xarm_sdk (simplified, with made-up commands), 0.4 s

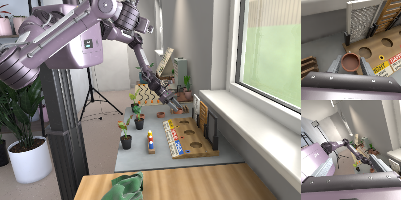R 404 -104 562, -21 97 -7, 91 17 -38, 110. L 490 304 83, 72 -13 -68, -18 -98 0, 54. Base. Camera 700 -907 522, -29 91 -30, 96 29 -5
right.set_servo_cartesian([404.4, -104.1, 562.1, -100.5, -67.5, 22.1])
right.set_gripper_position(850)
left.set_servo_cartesian([490.1, 303.6, 82.6, -179.8, -47.4, -10.7])
left.set_gripper_position(414)
base.move(0.0, 0.0, 0.0)

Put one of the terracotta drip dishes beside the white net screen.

right.set_servo_cartesian([404.4, -104.6, 562.1, -100.5, -67.5, 22.1])
left.set_servo_cartesian([534.8, 237.9, 64.6, -179.9, -47.4, -10.3])
left.set_gripper_position(394)
